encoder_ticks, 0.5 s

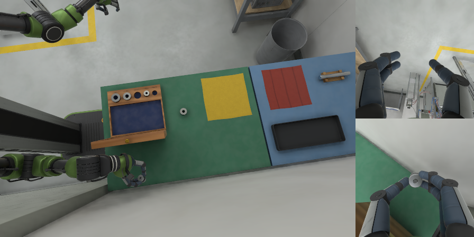R joints 7 3 119 9 -72 115, 586 -333 248, 39 -51 -77, -73 -67 7, 18, tips 0 -18 144, 12 17 146, -12 17 147. L joints 39 30 62 -35 -111 -38, 462 638 98, 6 29 -95, -100 -3 -8, 60, tips 0 39 146, 12 -38 147, -12 -38 147. Torso joints 758. Base. Camera 751 -274 1111, 3 20 -98, 99 -12 0
2132,2080,3401,2145,1232,3356,18,0,-18,144,12,17,146,-12,17,147,2492,2385,2759,1655,784,1620,60,0,39,146,12,-38,147,-12,-38,147,758,0,0,2048

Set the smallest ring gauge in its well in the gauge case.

1992,2339,3298,2145,977,3512,3,0,-2,138,12,2,141,-12,1,141,2494,2383,2763,1656,783,1618,60,0,39,145,12,-38,146,-12,-38,146,758,0,0,2048
